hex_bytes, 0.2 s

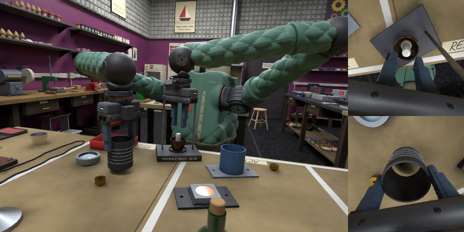R -146 198 566, 0 100 0, 62 0 79, 72. L 24 161 694, 0 100 0, -79 0 62, 29. Base. Camera 280, 1 19 98, 100 -4 0

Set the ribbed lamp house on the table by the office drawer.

8058048848008008007097FE7FF8398037FC7F9BDA800800800
